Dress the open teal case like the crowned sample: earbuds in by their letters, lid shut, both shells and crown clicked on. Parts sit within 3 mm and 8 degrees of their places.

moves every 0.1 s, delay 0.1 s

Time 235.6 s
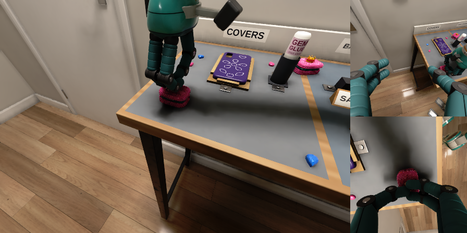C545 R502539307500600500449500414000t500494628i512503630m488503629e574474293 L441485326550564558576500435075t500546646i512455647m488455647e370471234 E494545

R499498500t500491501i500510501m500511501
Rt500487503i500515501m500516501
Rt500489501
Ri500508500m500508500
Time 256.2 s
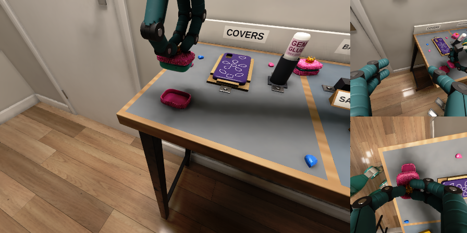C545 R502526307500600500550500586006t500487630i512510632m488510631e575462294 L441486326550564558576500435075t500546646i512455647m488455647e370471234 E494545

R500515500
R500515500
R500515501
R500515500
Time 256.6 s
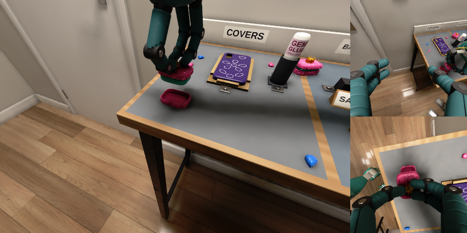C545 R502532307499600500551500586006t500487630i512510632m488510631e575466293 L441486326550564558576500435075t500546646i512455647m488455647e370471234 E494545

R500514500
R500511500
R500509500
R500508500
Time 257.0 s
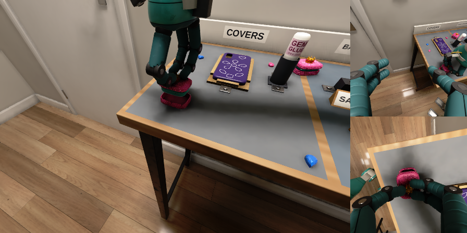C545 R502538307499600500551500586006t500487630i512510632m488510631e575469293 L441486326550564558576500435075t500546646i512455647m488455647e370471234 E494545

R500506500
R500505500
R500504500
R500504500
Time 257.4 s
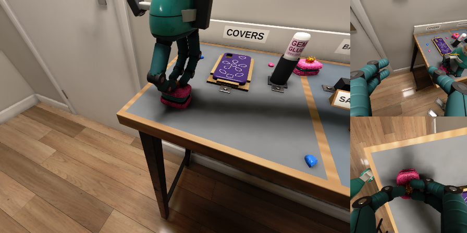C545 R502541307499600500551500586006t500487630i512510632m488510631e574471293 L441486326550564558576500435075t500546646i512455647m488455647e370471234 E494545

R500504500
R500504500
hold
hold
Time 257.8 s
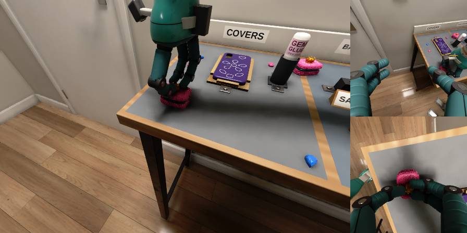C545 R502542307499600500551500586006t500487630i512510631m488510631e574472293 L441486326550564558576500435075t500546646i512455647m488455647e370471234 E494545

Rm500497498
hold
Rt500503499
Rt500502499
Rt500501500i500499500m500499500
Rt500499500i500501500m500501500
Rt500498500i500502500m500502500
Rt500496500i500504500m500504500
Rt500495500i500505500m500505500
Rt500495500i500508500m500506500
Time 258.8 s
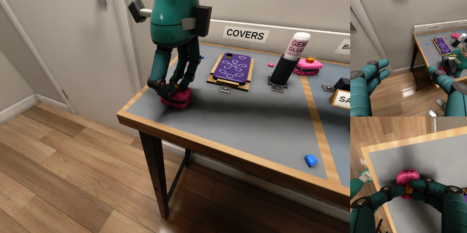C545 R502543307499600500551500586010t500484630i512511631m488512631e574472293 L441486326550564558576500435075t500546646i512455647m488455647e370471234 E494545

Rt500498500i500506500
hold
Ri500501499
hold
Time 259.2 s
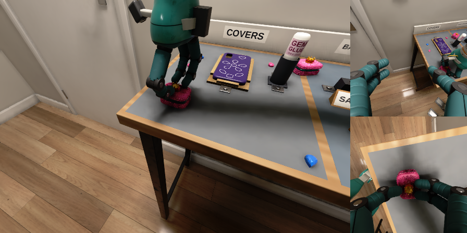C545 R502543307499600500551500586021t500480630i512518630m488518631e574472293 L441486326550564558576500435075t500546646i512455647m488455647e370471234 E494545

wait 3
R500496500
R500492500
R500490500500500499500
R500490500t500505500i500496500m500496500
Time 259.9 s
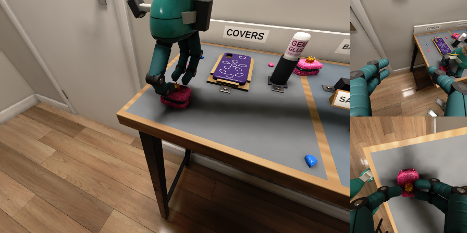C545 R502540307500600500551500586021t500480630i512518630m488518631e574471293 L441486326550564558576500435075t500546646i512455647m488455647e370471234 E494545

R500493500t500506500i500495500m500495500
R500497499m500495500
R500500499t500503500i500495500m500495500
R500502500t500503500i500495500m500495500
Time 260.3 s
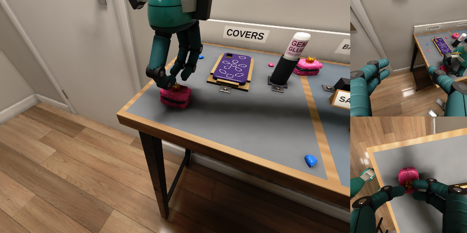C545 R502538307500600500551500586011t500486630i512514630m488513631e574469293 L441486326550564558576500435075t500546646i512455647m488455647e370471234 E494545

R500503500t500503500i500495500m500495500
R500504500t500504499i500495500m500495500
Rt500504499i500495500m500495500
Rt500504500i500495500m500496500
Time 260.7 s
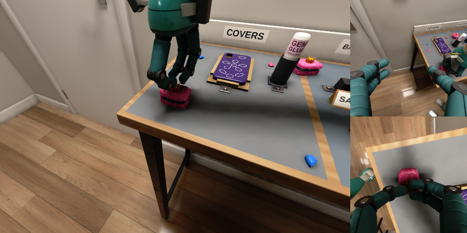C545 R502539307500600500551500586001t500490630i512508631m488508631e574470293 L441486326550564558576500435075t500546646i512455647m488455647e370471234 E494545

Rt500504500
Rt500500499i500499500
Rt500502498i500498498m500497498
R501503500t500502498i500497498m500497498
R501506500i500498499
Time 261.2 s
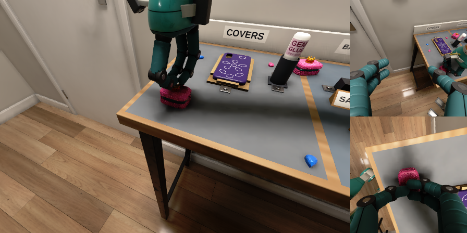C545 R502539307500600500551500586000t500493629i512504630m488504631e574470293 L441486326550564558576500435075t500546646i512455647m488455647e370471234 E494545

R501508500t500501500i500499500m500499500
R501508500t500501500m500499500
R501510500i500499500m500498499
R502513500
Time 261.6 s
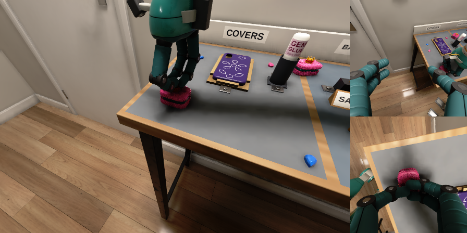C545 R502541307500600500551500586000t500494627i512503629m488503630e574471293 L441486326550564558576500435075t500546646i512455647m488455647e370471234 E494545

R502514500
R502515500
R502516500
R503517500
hold
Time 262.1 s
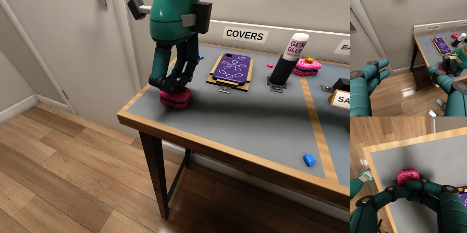C545 R502542307499600501551500586000t500493625i512503627m488502628e574471293 L440487326550564558576500435075t500546646i512455647m488455647e370471235 E494545

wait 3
R502512500
R502508500
R501503500
R501498500
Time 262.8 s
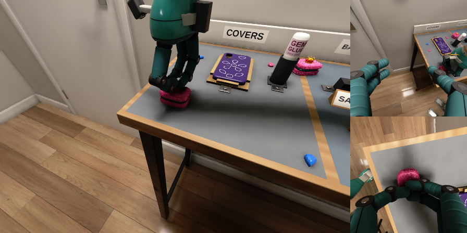C545 R502541307500600500551500586000t500493626i512503627m488502629e574471294 L440487326550565558576499435075t500546646i512455647m488455647e370471235 E494545

R500495500t500502501m500499500
R500492500
R500493500t500498500i500503500m500503500
R500497500t500491501i500510501m500511501
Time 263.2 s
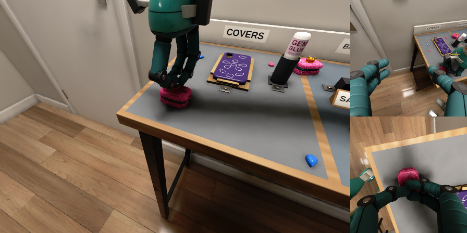C545 R502539307500600500551500586000t500494628i512503630m488503630e574470293 L441486326550564558576500435075t500546646i512455647m488455647e370471234 E494545

Rt500486502i500515501m500515501
Ri500513501m500513501
Rt500493500
hold
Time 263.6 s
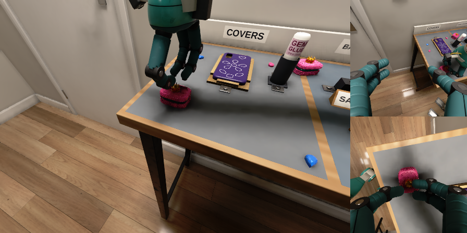C545 R502538307500600500551500586017t500482630i512516630m488516631e574469293 L441486326550564558576500435075t500546646i512455647m488455647e370471234 E494545

Rt500499500
hold
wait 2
R500503500
R500506500
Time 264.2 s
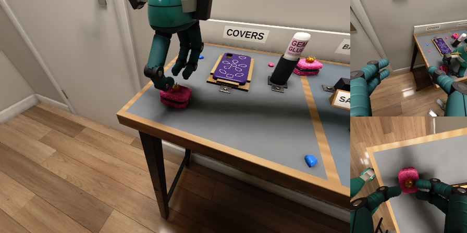C545 R502538307500600500551500586023t500479630i512519631m488519631e574469293 L441486326550564558576500435075t500546646i512455647m488455647e370471234 E494545

R500507500
R500507500
R500507500
R500506500
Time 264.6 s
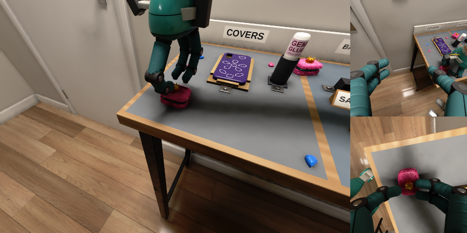C545 R502540307500600500551500586023t500479630i512519631m488519631e574471293 L441486326550564558576500435075t500546646i512455647m488455647e370471234 E494545

R500504500
R500503500
hold
hold
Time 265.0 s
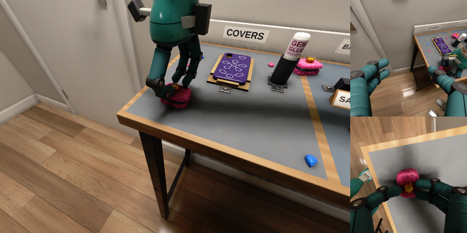C545 R502542307500600500551500586023t500479630i512519631m488519631e574472293 L441486326550564558576500435075t500546646i512455647m488455647e370471234 E494545

R500501500t500505500i500496500m500495500
Rt500506500i500495500e499497500
Ri500495500m500495500
Rt500504500i500495500m500495500
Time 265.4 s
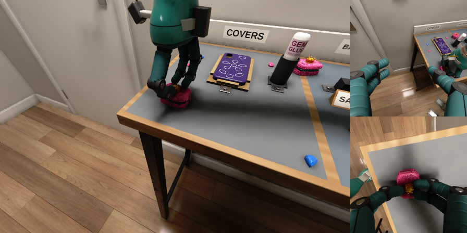C545 R502543307500600500551500586015t500484630i512516631m488515631e574471293 L441486326550564558576500435075t500546646i512455647m488455647e370471234 E494545

Ri500495500m500495500
Rt500503500i500495500m500495500
R500500500t500504500i500495500m500494500
Rt500500499i500499499m500499499
Rt500501498i500498498m500498498
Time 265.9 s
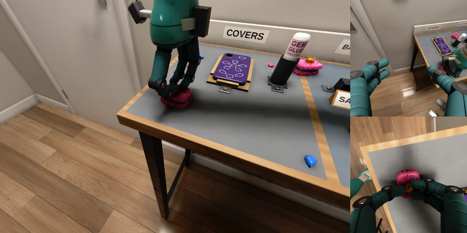C545 R502543307500600500551500586007t500487630i512511631m488510632e574471293 L441486326550564558576500435075t500546646i512455647m488455647e370471234 E494545

Rt500503497m500498497
Rt500503498
Ri500497499m500497499
Rt500503499
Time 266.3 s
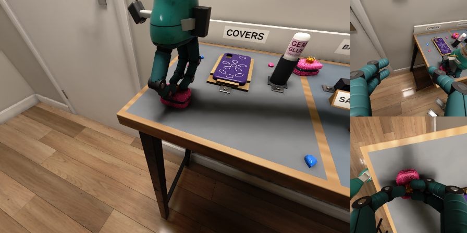C545 R502543307500600500551500586006t500487629i512511630m488510631e574471293 L441486326550564558576500435075t500546646i512455647m488455647e370471234 E494545

hold
hold
R500499500
R500497500
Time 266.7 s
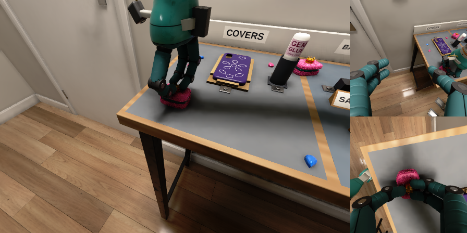C545 R502543307500600500551500586006t500487629i512511631m488509631e574471293 L441486326550564558576500435075t500546646i512455647m488455647e370471234 E494545

R500496500
R500496500
R500497500
hold
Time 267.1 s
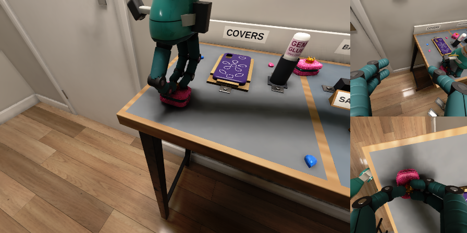C545 R502541307500600500551500586006t500487629i512511631m488510631e574470293 L441486326550564558576500435075t500546646i512455647m488455647e370471234 E494545

hold
hold
R500502500
R500503500
R500504500
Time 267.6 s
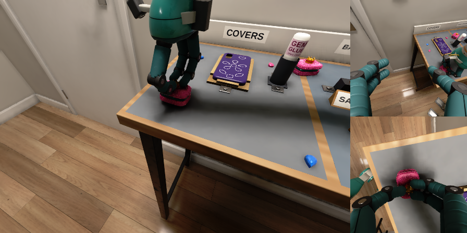C545 R502541307500600500551500586006t500487629i512511631m488510631e574470293 L441486326550564558576500435075t500546646i512455647m488455647e370471234 E494545

R500503500
R500503500
hold
hold
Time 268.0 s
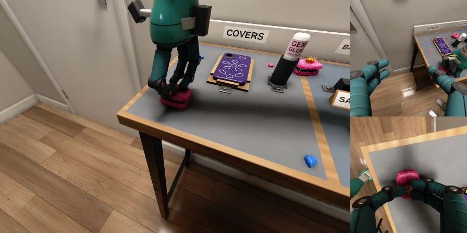C545 R502543307500600500551500586006t500487629i512511631m488510631e574471293 L441486326550564558576500435075t500546646i512455647m488455647e370471234 E494545

R500501500t500502499
Rt500501500i500499500m500499500
Rt500499500i500501500m500501500
Rt500498500i500503500m500503500
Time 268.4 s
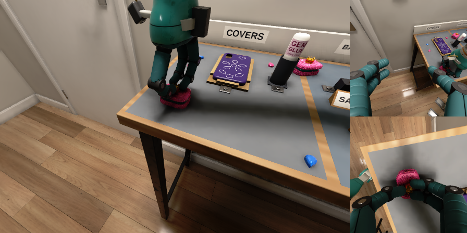C545 R502543307500600500551500586006t500487630i512510631m488509631e574471293 L441486326550564558576500435075t500546646i512455647m488455647e370471234 E494545

Rt500497500i500504500m500504500
R500500500t500495500i500505500m500505500
Rt500494500i500507500m500508500
Rt500496500
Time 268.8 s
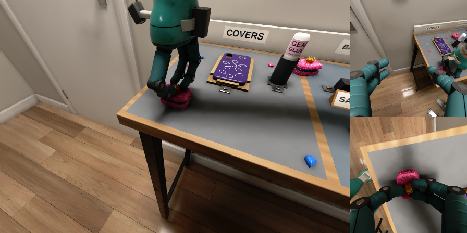C545 R502543307500600500551500586013t500483630i512514631m488513631e574471293 L441486326550564558576500435075t500546646i512455647m488455647e370471234 E494545

hold
hold
hold
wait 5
R500497500t500499500i500501500m500502500
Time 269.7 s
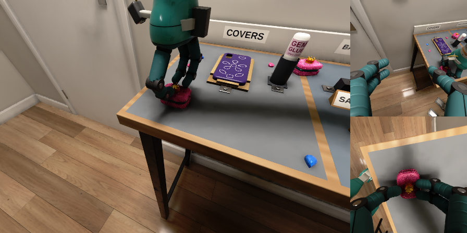C545 R502543307500600500551500586023t500479630i512520631m488519631e574471293 L441486326550564558576500435075t500546646i512455647m488455647e370471234 E494545

R500495500
R500493500
R500492500
R500490500
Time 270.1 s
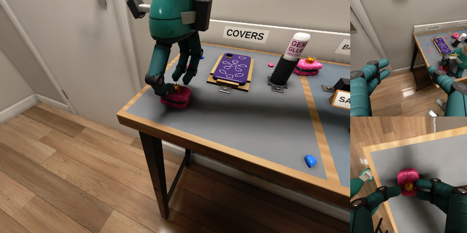C545 R502541307500600500551500586025t500478630i512520631m488521631e574470293 L441486326550564558576500435075t500546646i512455647m488455647e370471234 E494545

R500489499t500496500i500504500m500503500
R500486499t500488500i500512500m500511500
R501481498t500486506i500517508m500516508
R503476495504500503500t500487507m500513507
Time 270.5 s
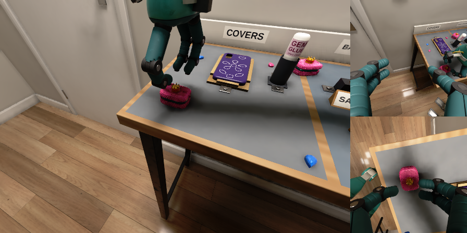C545 R502535307500600500551500586039t500471630i512527632m488527632e574467293 L441486326550564558576500435075t500546646i512455647m488455647e370471234 E494545

R505472492508500505500t500493506
R506471491512500508500i500502501
R505474492515500510500t500499501
R504481494515500510500
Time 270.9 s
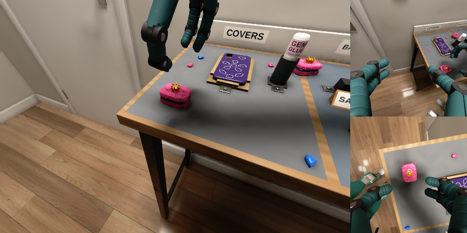C545 R504523304491599514551492585059t500462637i512538639m488537638e582461292 L441486326550564558576500435075t500546646i512455647m488455647e370471234 E494545

R503486496513500508500
R502490497509500506500
R501493498506500504500
R500496499503500502500
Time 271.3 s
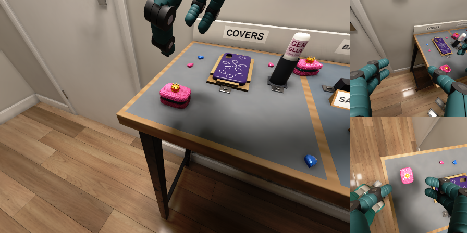C545 R505517303480593531553484583059t500461637i512538639m488537638e590458289 L440486326550564558576500435075t500546646i512455647m488455647e370471234 E494545

hold
R500500500
hold
hold
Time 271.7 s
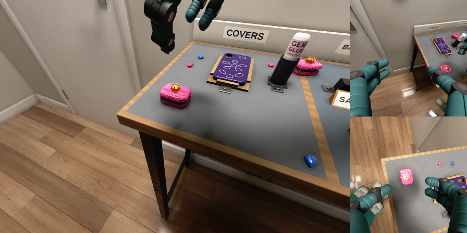C545 R505516302479592533553483583059t500461637i512538639m488537638e591458289 L441486326550564558576500435075t500546646i512455647m488455647e370471234 E494545

hold
hold
hold
hold
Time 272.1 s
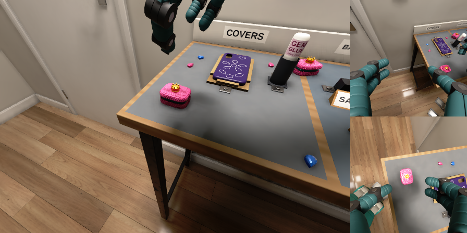C545 R505517302479592532553483583059t500461637i512538639m488537638e591458289 L441486326550564558576500435075t500546646i512455647m488455647e370471234 E494545

done
